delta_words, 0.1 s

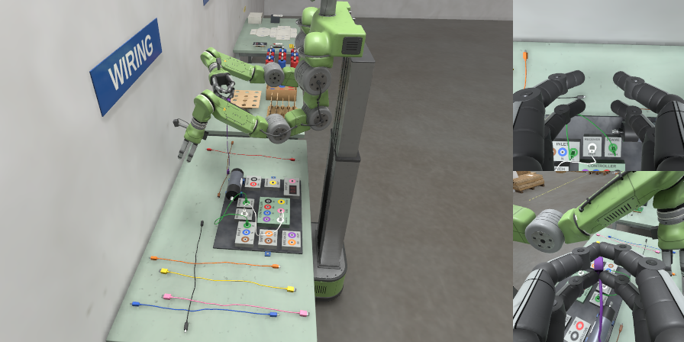R -123 636 1413, 34 31 -89, -93 0 -36, 0, tips 18 -3 145, 18 6 146, -18 8 147, -18 -8 146. L -282 802 1208, -41 91 3, 8 1 100, 29, tips 18 23 147, 18 -23 147, -18 -23 147, -18 23 147. Base. Camera 1925, 0 59 81, 100 0 0

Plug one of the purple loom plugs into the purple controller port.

R left 23 up 20 near 1 cw 4t500536470i500450450m500449450r500551451 L right 0t500500500i500500500m500500500r500500500 B500500500
